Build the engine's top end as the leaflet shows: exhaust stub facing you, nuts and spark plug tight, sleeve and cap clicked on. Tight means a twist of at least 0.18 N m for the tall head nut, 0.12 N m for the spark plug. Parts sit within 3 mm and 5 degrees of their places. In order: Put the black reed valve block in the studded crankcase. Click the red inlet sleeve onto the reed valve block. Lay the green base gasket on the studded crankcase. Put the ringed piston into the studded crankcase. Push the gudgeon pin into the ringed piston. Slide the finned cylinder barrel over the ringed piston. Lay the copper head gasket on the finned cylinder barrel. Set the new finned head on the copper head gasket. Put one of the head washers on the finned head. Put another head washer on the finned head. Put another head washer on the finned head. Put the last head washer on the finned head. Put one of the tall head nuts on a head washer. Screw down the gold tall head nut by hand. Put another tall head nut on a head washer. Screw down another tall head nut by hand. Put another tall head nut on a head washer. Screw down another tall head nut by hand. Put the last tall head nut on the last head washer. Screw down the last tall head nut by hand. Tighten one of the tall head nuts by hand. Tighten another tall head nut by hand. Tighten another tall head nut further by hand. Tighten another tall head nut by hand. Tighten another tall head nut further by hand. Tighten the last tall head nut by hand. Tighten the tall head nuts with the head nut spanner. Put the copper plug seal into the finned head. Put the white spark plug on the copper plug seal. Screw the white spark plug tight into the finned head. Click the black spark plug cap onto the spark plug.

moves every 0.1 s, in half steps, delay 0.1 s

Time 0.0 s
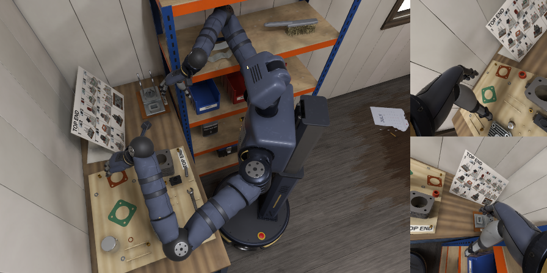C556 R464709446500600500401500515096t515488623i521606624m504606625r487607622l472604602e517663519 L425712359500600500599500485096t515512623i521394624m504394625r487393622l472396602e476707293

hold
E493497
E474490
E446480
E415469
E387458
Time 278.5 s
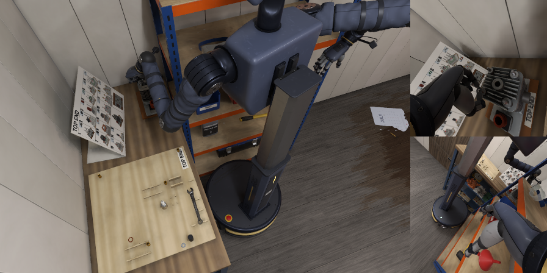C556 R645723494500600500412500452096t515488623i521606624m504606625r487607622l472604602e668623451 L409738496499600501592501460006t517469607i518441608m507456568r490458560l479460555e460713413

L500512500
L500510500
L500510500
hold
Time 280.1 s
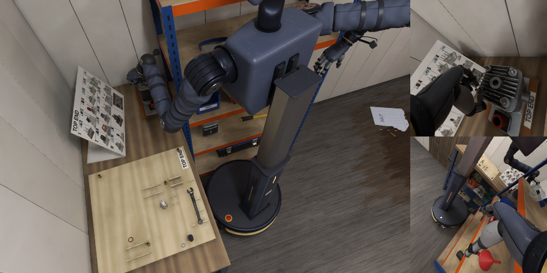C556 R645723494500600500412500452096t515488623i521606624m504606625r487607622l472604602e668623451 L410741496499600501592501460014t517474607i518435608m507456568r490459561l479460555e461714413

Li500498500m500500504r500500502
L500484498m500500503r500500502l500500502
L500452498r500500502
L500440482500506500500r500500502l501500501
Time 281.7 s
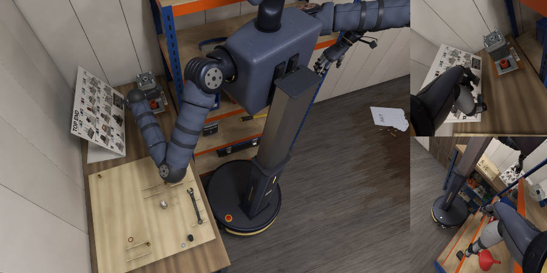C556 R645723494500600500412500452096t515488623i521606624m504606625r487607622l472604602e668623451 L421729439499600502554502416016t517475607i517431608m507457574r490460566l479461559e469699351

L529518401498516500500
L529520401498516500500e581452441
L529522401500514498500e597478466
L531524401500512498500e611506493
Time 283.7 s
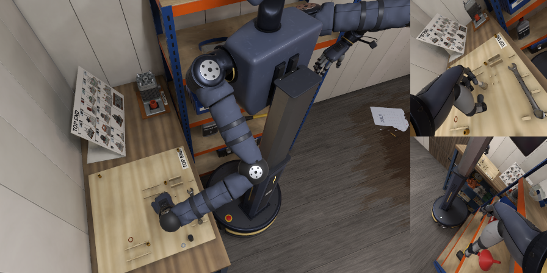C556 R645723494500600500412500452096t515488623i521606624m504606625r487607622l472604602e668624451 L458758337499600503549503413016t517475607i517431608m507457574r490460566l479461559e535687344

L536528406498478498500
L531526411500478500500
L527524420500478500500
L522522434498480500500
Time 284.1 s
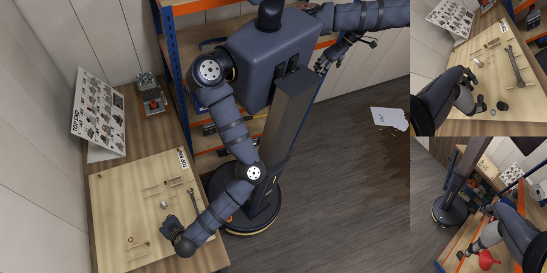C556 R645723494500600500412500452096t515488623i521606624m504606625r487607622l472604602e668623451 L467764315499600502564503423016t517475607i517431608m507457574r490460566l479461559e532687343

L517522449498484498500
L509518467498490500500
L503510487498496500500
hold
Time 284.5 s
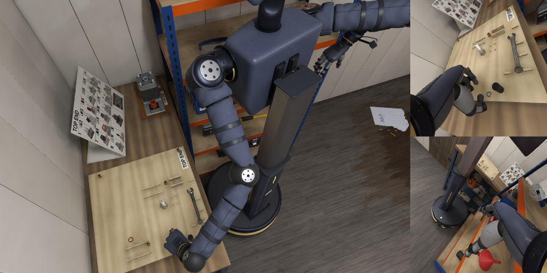C556 R645723494500600500412500452096t515488623i521606624m504606625r487607622l472604602e668623451 L470769305498600502572502430016t517475607i517431608m507457574r490460566l479461559e528688342

hold
hold
hold
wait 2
L502518500t500498499i500503499
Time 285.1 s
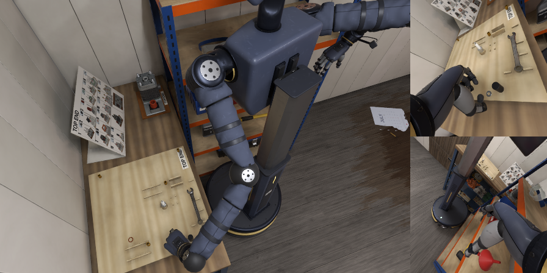C556 R645723494500600500412500452096t515488623i521606624m504606625r487607622l472604602e668623451 L470769305499600501572502430016t517475607i517431608m507457574r490460566l479461559e528688342

L504538501t500493497i501507497m500500498r500500498l500500499
L502548502t500496499i500503499m499500500r500500499l500500501
L502548502t501492498i501506498m500500498r500499498l500500498
L500542502t500503502i500497502m500500501r500500501l500500501
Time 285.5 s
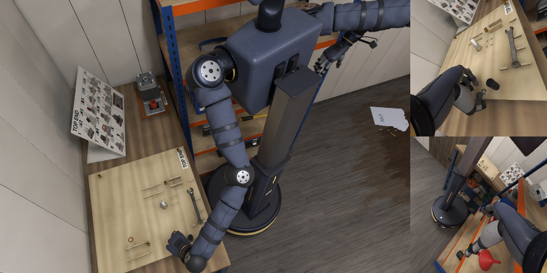C556 R645723494500600500412500452096t515488623i521606624m504606625r487607622l472604602e668623451 L471777305498600501572502430008t517470605i518436606m506457573r490460565l479461559e524691342

L500530502
L498516500
Li499499500
hold
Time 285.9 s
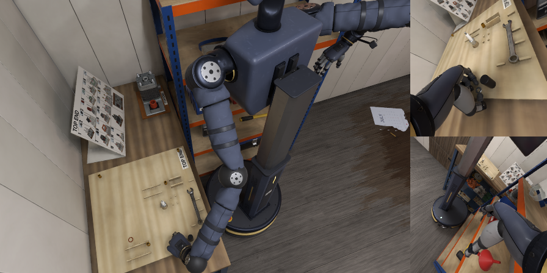C556 R645723494500600500412500452096t515488623i521606624m504606625r487607622l472604602e668623451 L471782306499600501571502430011t518472606i518434608m506457574r490460566l479461560e519694343

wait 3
Lt500502500i500499500
Lt499502500
hold
hold
Lt500497501i500503501
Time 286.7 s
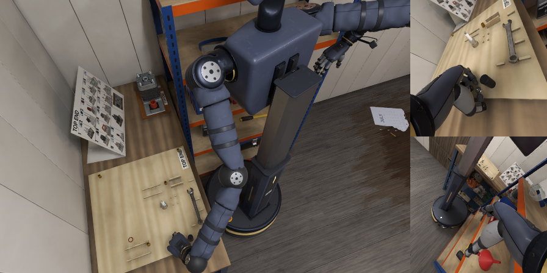C556 R645723494500600500412500452096t515488623i521606624m504606625r487607622l472604602e668623451 L471782306499600501572502430013t517473606i517433607m506457574r490460566l479461560e519694343

Lt500496500i500504500
L500502500i500505500
L500504500t501497500i501505500
Li501505500
Lt500498500i500504500
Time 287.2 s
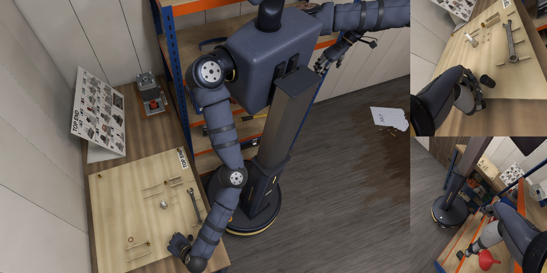C556 R645723494500600500412500452096t515488623i521606624m504606625r487607622l472604602e668623451 L471782306499600501572502430007t517469606i518438607m506457574r490460566l479461560e519694343

L500504500t500499500i499500500
Lt500499499i500502499r500500499l500500499
Lt501497498i501504498m500500497r500500497l501500497
hold
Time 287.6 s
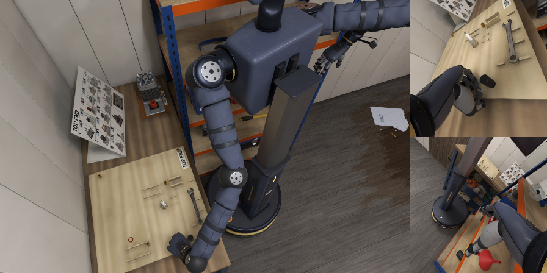C556 R646723494500600500412500452096t515488623i521606624m504606625r487607622l472604602e668623451 L471782306499600501572502430005t517468606i518440607m506457574r490460566l479461560e519694343

Lt500497498i501505498m500500497r500500497l501499497
Lm500500497r500500497l501500497
hold
Lm500500497r500500497l500500498
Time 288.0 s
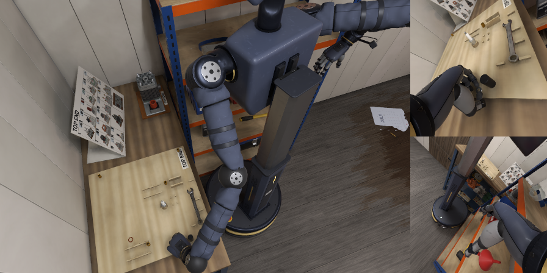C556 R645723494500600500412500452096t515488623i521606624m504606625r487607622l472604602e668623451 L471782305499600501572502430005t518468606i518439607m506457570r490460562l479460556e519694343

hold
Lm500500497r500499497l500500498
hold
L500500500m500500497l500499498
L500498500m500499498r499499499
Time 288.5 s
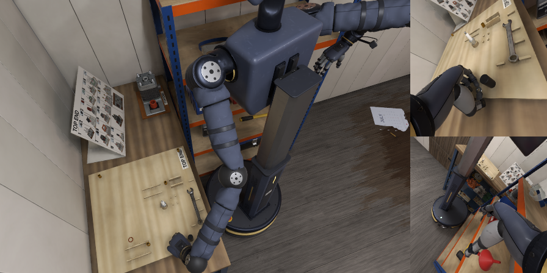C556 R645723494500600500412500452096t515488623i521606624m504606625r487607622l472604602e668623451 L471782305499600501572502430005t518468606i518439607m506457566r490459558l479461552e519694343

L500496500
L500488500t500498499m500499499r500499499l500499499
L500478500t499500500i500504499m500499500r500499500l500499500
L500456500m500500502r500499502l500500502
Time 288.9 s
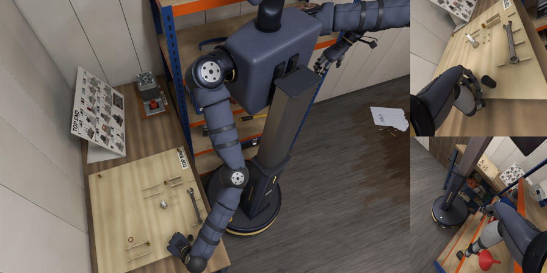C556 R645723494500600500412500452096t515488623i521606624m504606625r487607622l472604602e668623451 L471780305499600501572502430005t518468606i518440608m506455563r490458557l478459551e520693343

L499438506502502500500m500501503r500500503
L496438528502512500500m500501503l501501502
L488450554500522500500t500498498
L483468580500528500500
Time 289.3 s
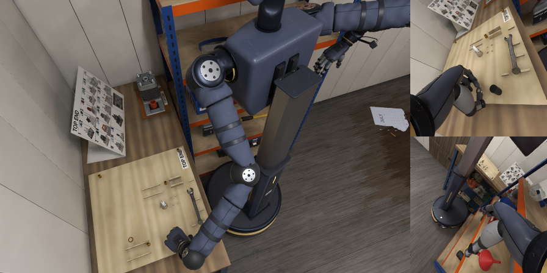C556 R645723494500600500412500452096t515488623i521606624m504606625r487607622l472604602e668623451 L471770308499600501569502427005t517469607i518440608m506456566r490458559l478459553e528689342

L480480595502528500500t500497498i501504498
L478486601502526500500m500499499r500500499l500499499
L478486601500524500500t500497498i501505497m500499498r500499498
L480486601500524500500m500500497l500499498e514484497
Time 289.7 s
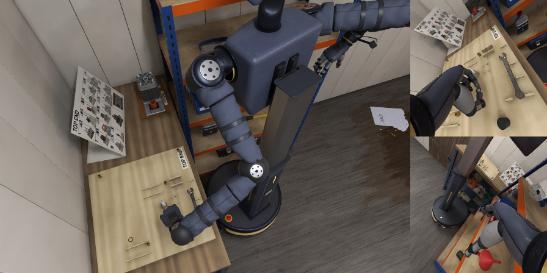C556 R645723494500600500412500452096t515488623i521606624m504606625r487607622l472604602e668623451 L466764327500600501553501415005t518468607i518440608m506456567r490458559l479460554e535688346

L480486603502522500500m500500498r500499498e508480490
L480486603502522502500t500498498i501504498e501494496
L480488603502520502500m500500501r499500500
L480486601502520500500t500499499i501503499r500501501l500501501
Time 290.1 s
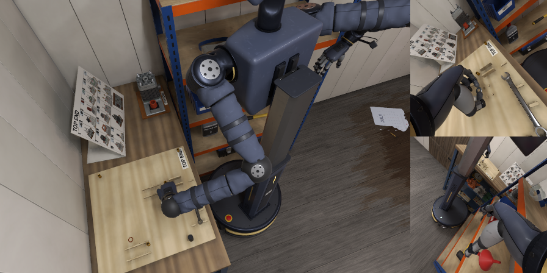C556 R645723494500600500412500452096t515488623i521606624m504606625r487607622l472604602e668623451 L461761352500600501535501406005t518468607i518440608m506456564r490457557l478459552e537686345

L478486601502520500500m500500502r500501502l500501502
L478486603500518500500m500500502r500501502
L480484603500518500500i500503498m500500502l501500502
L482482601502518500500
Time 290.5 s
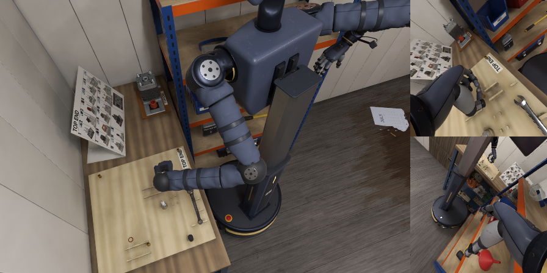C556 R645723494500600500412500452096t515488623i521606624m504606625r487607622l472604602e668623451 L456758375500600501521501402005t518468607i519440608m506456566r490458559l478460553e534689345

L480482601502518500500
L480484601500516500500e454538513
L480482601500516500500
L480480601502514500500e433530503
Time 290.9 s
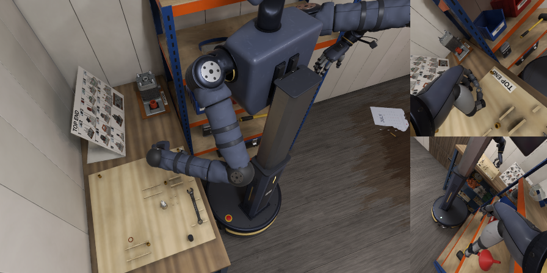C556 R645723494500600500412500452096t515488623i521606624m504606625r487607622l472604602e668623451 L452754397501600501509501400005t518468607i518440608m506456567r490459560l479459554e525695346

L478480601502514500500e419522496
L480482601500514500500
L480480601500514500500
L478478601502514502500t499499499
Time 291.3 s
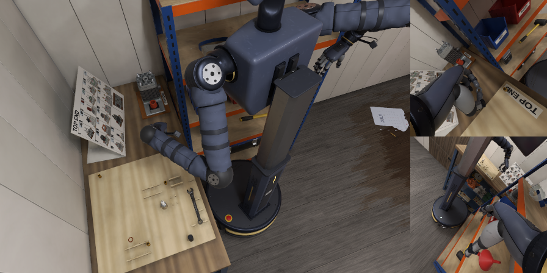C556 R645723494500600500412500452096t515488623i521606624m504606625r487607622l472604602e668623451 L447750419501600501498501400005t518468607i518440608m506456567r490459560l479459554e508701347

L478478601502514502500
L480480601500512500500e420538561
L478480601500512500500r500500501e422534571
L478480601502512500500e423528577
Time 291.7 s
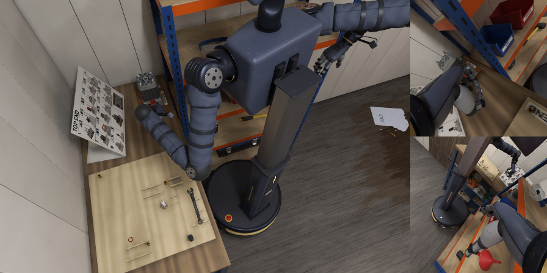C556 R645723494500600500412500452096t515488623i521606624m504606625r487607622l472604602e668623451 L442746441501600501488501401005t517468607i518440608m506456567r490459560l479459554e490710358

L477478599502510500500t500498498e426520580
L475478600500510500500i501504498m500500499r500500499l500500499e431516585
L475478600500510500500t500497498r500499498e436508590
L475480600500510500500i501505498m500500498r500499498l500499498e443504593
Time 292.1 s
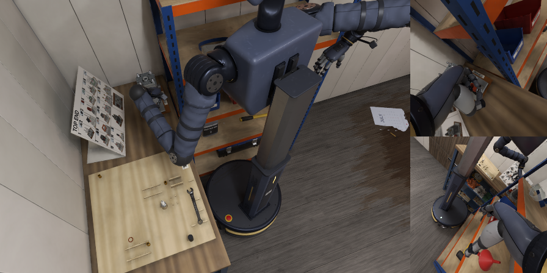C556 R645723494500600500412500452096t515488623i521606624m504606625r487607622l472604602e668623451 L437741463501600501479501402005t517468607i518440608m506456567r490459560l479459554e473715376

L475482600502512500500m500500497r500499498l500499498e448498596
L475484600502512500500t500497498r500499498l500499498
L475484596502512502500m500499498r500499498
L475488588500510502500
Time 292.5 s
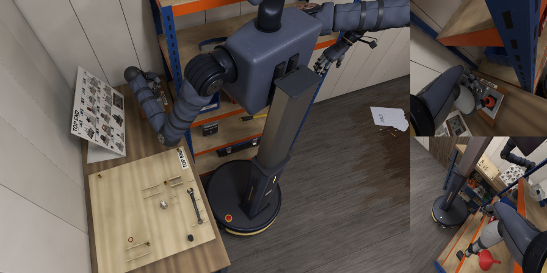C556 R645723494500600500412500452096t515488623i521606624m504606625r487607622l472604602e668623451 L431737485502600501471501404005t517468607i519440608m506456564r490457557l478458552e460714396

L478492577500510500500
L483498561502512500500
L488502546502512502500
L493502524
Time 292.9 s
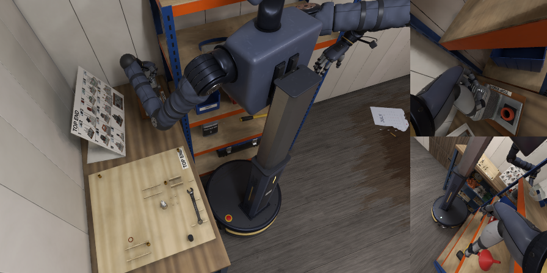C556 R645723494500600500412500452096t515488623i521606624m504606625r487607622l472604602e668623451 L426736500502600500462501407006t517468607i519440608m506455563r490457556l478458551e453709413

L497500507
hold
hold
hold
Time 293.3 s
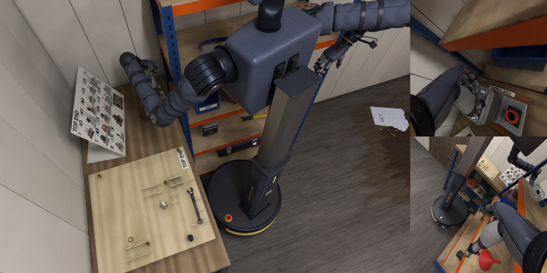C556 R645723494500600500412500452096t515488623i521606624m504606625r487607622l472604602e668623451 L426736502501600501461501408006t517468607i519440608m506455563r490457556l478458551e452708416

hold
hold
L498504500
L498508498
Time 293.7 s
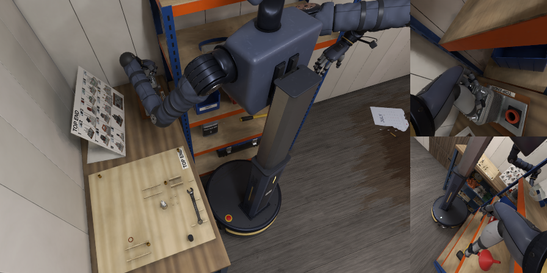C556 R645723494500600500412500452096t515488623i521606624m504606625r487607622l472604602e668623451 L426737502501600501461501408006t517468607i519440608m506455563r490457556l478458551e452708416

L498512500
L500512500
L500512500
L500514500
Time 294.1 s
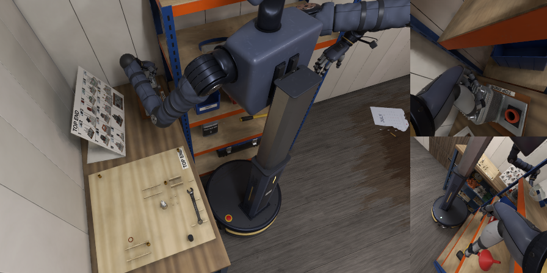C556 R645723494500600500412500452096t515488623i521606624m504606625r487607622l472604602e668623451 L425739502501600501461501408006t518468607i519440608m506455563r490457556l478458551e452708416

L500516502
L500512502
L500506502
hold
